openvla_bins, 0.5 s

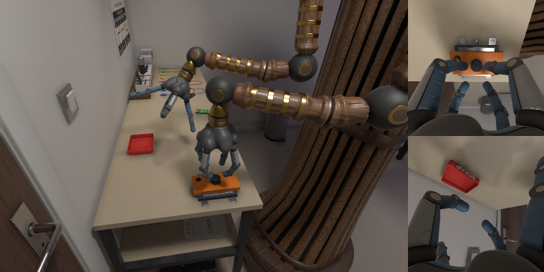R -178 -83 925, -52 85 11, 18 24 -95, 48, tips 0 -34 163, 146 0 158, 0 34 163, -144 0 159. L 41 110 757, -1 83 56, 58 -45 68, 58, tips 0 39 179, 39 0 179, 0 -39 179, -39 0 179. Base. Camera 1415, 1 -83 -56

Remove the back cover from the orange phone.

128 128 128 128 128 128 63 128 128 128 128 128 128 128 128 128 128 128 128 127 141 142 127 129 127 76 128 128 128 128 128 128 128 128 128 128 128 128 128 128 128
